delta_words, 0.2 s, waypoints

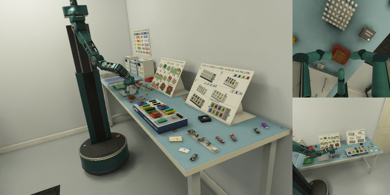R -178 472 1503, 0 100 0, -94 0 -34, 51, tips 0 -34 141, 29 17 140, -29 17 140. Base. Camera 509, -4 32 95, 99 11 0

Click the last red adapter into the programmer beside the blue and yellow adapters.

R down 7 tipaway 0 open 2t500499500i501501500m498501500
